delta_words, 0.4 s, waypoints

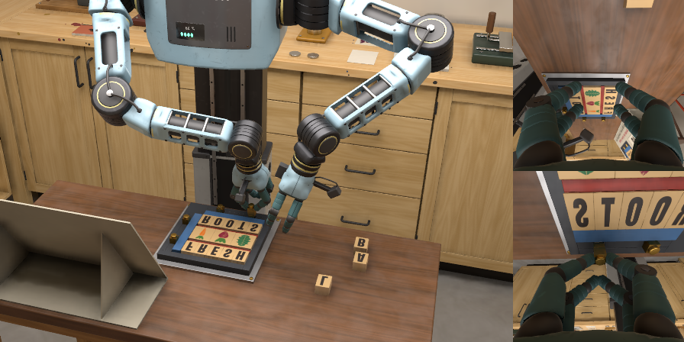R -2 925 1404, 9 93 35, -96 -1 28, 9, tips 18 -10 130, 19 15 131, -19 5 130, -19 -5 130. L 59 862 1245, -31 95 8, -28 -1 -96, 45, tips 19 31 131, 19 -31 131, -19 -31 131, -19 31 131. Base. Camera 991, 0 51 86, 100 0 0

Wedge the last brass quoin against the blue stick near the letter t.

R down 12 tipaway 0 close 9t500522488i501462475m500470477r500530477 L up 1 tipaway 1 open 1i500500500m500500500r500500500 B501500500
